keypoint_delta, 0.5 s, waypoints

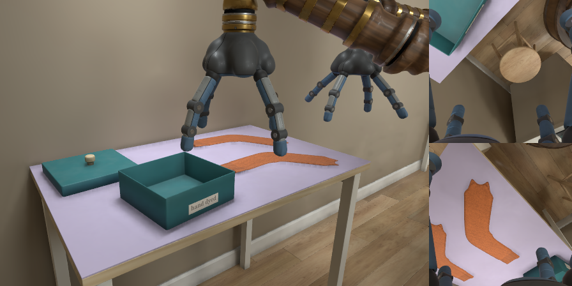R 402 185 906, 0 100 0, -79 0 -61, 195, tips 0 -110 179, 145 0 158, 0 109 179, -145 0 158. L 43 161 574, 0 100 0, 79 0 61, 195, tips 0 110 179, 110 0 179, 0 -110 179, -110 0 179. Base. Camera 374, 0 30 95, 100 -1 0

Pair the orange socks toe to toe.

R504510511466500496533499505t500516500i500500500m500481500r500500500 L516513555490501464510500535t500484500i480500500m500520500r520500500
